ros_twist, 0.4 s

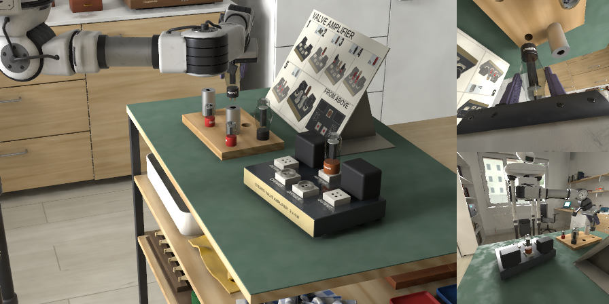R 758 338 142, 9 59 -80, -99 14 -1, 45. Base. Camera 262 -1538 773, 23 89 -41, 97 -25 0

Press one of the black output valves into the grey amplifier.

twist: {linear: {x: -0.005, y: -0.246, z: 0.117}, angular: {x: -0.01, y: 0.00, z: -0.40}}
gripper: {position: 0.035}
cmd_vel: {linear: {x: 0.000, y: 0.000}, angular: {z: 0.000}}
